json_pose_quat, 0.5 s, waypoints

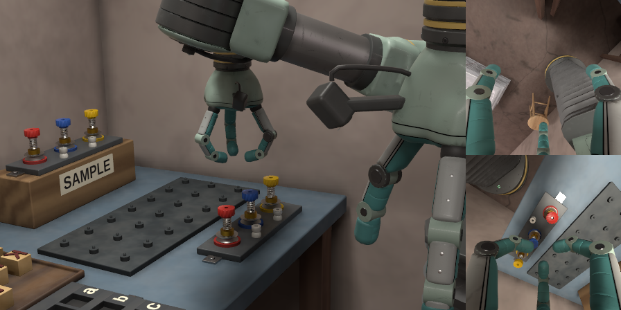R 180 -540 141, 0 0 -100, 51 -86 0, 34, tips 0 -25 133, 22 12 132, -21 12 133. L 444 86 259, 0 0 -100, 0 -100 0, 142, tips 0 82 147, 71 -41 147, -71 -41 147. Base. Camera 826 362 468, -56 -78 -28, -81 59 -2
{"right": {"position": [0.180, -0.540, 0.141], "rotation": [0.001, -0.964, -0.265, 0.001], "gripper": 0.034, "thumb": [0.000, -0.025, 0.133], "index": [0.022, 0.012, 0.132], "middle": [-0.021, 0.012, 0.133]}, "left": {"position": [0.444, 0.086, 0.259], "rotation": [0.000, 1.000, 0.001, -0.001], "gripper": 0.142, "thumb": [0.000, 0.082, 0.147], "index": [0.071, -0.041, 0.147], "middle": [-0.071, -0.041, 0.147]}, "base": [0.000, 0.000, 0.000]}

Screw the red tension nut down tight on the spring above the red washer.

{"right": {"position": [0.146, -0.562, 0.162], "rotation": [0.000, -0.757, -0.654, 0.002], "thumb": [0.000, -0.025, 0.132], "middle": [-0.022, 0.012, 0.133]}, "left": {"position": [0.444, 0.086, 0.258], "rotation": [0.001, 1.000, 0.001, -0.001]}}
